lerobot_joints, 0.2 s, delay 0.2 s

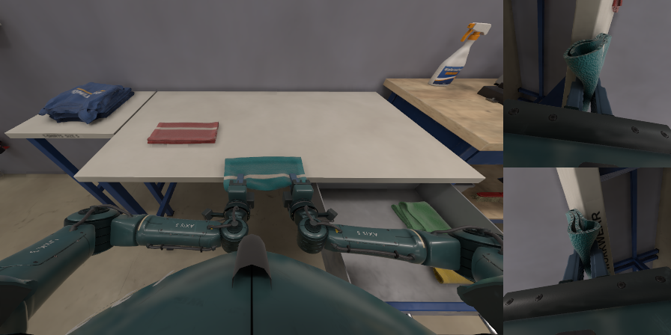R joints 41 43 -86 123 -35 -80 5, 469 -135 832, 98 0 -21, -21 2 -98, 11. L joints 48 24 -94 114 -32 -91 4, 469 37 829, 98 -1 -22, 22 0 98, 12. Torso joints 327. Base. Head 0 46. Camera 110 0 1256, 70 0 -72, 0 -100 0
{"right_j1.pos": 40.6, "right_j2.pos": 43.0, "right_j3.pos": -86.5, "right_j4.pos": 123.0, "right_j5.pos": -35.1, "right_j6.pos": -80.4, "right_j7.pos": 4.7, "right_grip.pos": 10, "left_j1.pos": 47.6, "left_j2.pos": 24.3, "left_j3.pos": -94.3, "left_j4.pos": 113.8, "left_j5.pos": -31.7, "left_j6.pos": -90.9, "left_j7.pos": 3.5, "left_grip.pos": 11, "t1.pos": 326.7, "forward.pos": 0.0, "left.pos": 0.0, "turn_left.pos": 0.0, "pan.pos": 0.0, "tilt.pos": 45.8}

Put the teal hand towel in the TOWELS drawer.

{"right_j1.pos": 41.0, "right_j2.pos": 43.1, "right_j3.pos": -86.2, "right_j4.pos": 123.9, "right_j5.pos": -33.9, "right_j6.pos": -81.0, "right_j7.pos": 3.4, "right_grip.pos": 5, "left_j1.pos": 47.9, "left_j2.pos": 24.3, "left_j3.pos": -93.9, "left_j4.pos": 114.4, "left_j5.pos": -31.3, "left_j6.pos": -91.1, "left_j7.pos": 2.9, "left_grip.pos": 5, "t1.pos": 326.8, "forward.pos": 0.0, "left.pos": 0.0, "turn_left.pos": 0.0, "pan.pos": -0.1, "tilt.pos": 45.8}
